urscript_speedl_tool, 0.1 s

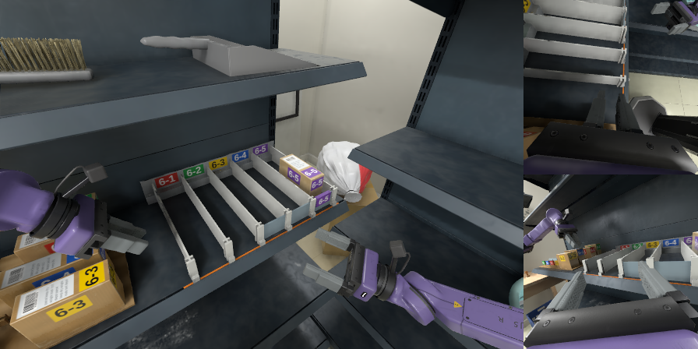R 119 433 334, -90 -15 40, 41 -1 91, 94. L -240 364 306, 54 78 32, 49 1 -87, 22. Base. Head 0 34. Camera 1400, 0 57 82, 100 0 0

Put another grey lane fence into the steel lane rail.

speedl(in_tool([0.000, 0.000, 0.000, 0.00, 0.00, 0.00]), a=5) # right
rq_move(0) # right
speedl(in_tool([-0.173, -0.015, -0.170, -0.02, 0.10, -0.06]), a=5) # left
rq_move(195) # left
set_base([0.000, 0.000, 0.00])
set_head([0.00, 0.00])
